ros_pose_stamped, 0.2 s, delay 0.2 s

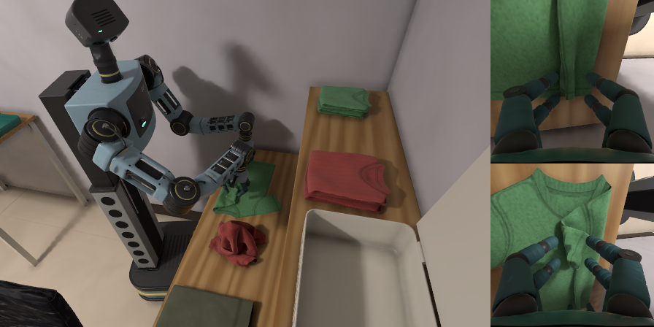R 420 -70 59, -19 5 -98, -95 26 20, 36, tips 18 -26 131, 19 26 131, -19 26 131, -19 -26 131. L 453 151 33, -14 4 -99, -95 26 14, 36, tips 19 26 131, 19 -27 131, -19 -26 131, -19 27 131. Base. Camera 494 -855 921, -2 74 -67, 100 -1 -5
right_pose: {position: {x: 0.4198, y: -0.0698, z: 0.0589}, orientation: {x: 0.605, y: -0.790, z: -0.078, w: 0.063}}
right_gripper: {position: 0.0362}
right_thumb: {thumb_x: 0.0184, thumb_y: -0.0263, thumb_z: 0.1308}
right_index: {index_x: 0.0186, index_y: 0.0261, index_z: 0.1308}
right_middle: {middle_x: -0.0186, middle_y: 0.0263, middle_z: 0.1307}
right_ring: {ring_x: -0.0186, ring_y: -0.0260, ring_z: 0.1310}
left_pose: {position: {x: 0.4531, y: 0.1513, z: 0.0333}, orientation: {x: 0.605, y: -0.793, z: -0.056, w: 0.044}}
left_gripper: {position: 0.0364}
left_thumb: {thumb_x: 0.0186, thumb_y: 0.0261, thumb_z: 0.1310}
left_index: {index_x: 0.0186, index_y: -0.0265, index_z: 0.1310}
left_middle: {middle_x: -0.0186, middle_y: -0.0263, middle_z: 0.1311}
left_ring: {ring_x: -0.0186, ring_y: 0.0265, ring_z: 0.1308}
base: {forward: 0.0000, left: 0.0000, turn_left: 0.000}

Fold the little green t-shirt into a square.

right_pose: {position: {x: 0.4002, y: -0.0648, z: 0.0578}, orientation: {x: 0.607, y: -0.794, z: 0.029, w: -0.019}}
right_thumb: {thumb_x: 0.0184, thumb_y: -0.0267, thumb_z: 0.1310}
right_index: {index_x: 0.0186, index_y: 0.0265, index_z: 0.1310}
right_middle: {middle_x: -0.0186, middle_y: 0.0267, middle_z: 0.1311}
right_ring: {ring_x: -0.0186, ring_y: -0.0259, ring_z: 0.1311}
left_pose: {position: {x: 0.4533, y: 0.1514, z: 0.0333}, orientation: {x: 0.605, y: -0.793, z: -0.056, w: 0.044}}
left_thumb: {thumb_x: 0.0186, thumb_y: 0.0259, thumb_z: 0.1310}
left_index: {index_x: 0.0186, index_y: -0.0270, index_z: 0.1310}
left_middle: {middle_x: -0.0186, middle_y: -0.0265, middle_z: 0.1309}
left_ring: {ring_x: -0.0186, ring_y: 0.0267, ring_z: 0.1308}
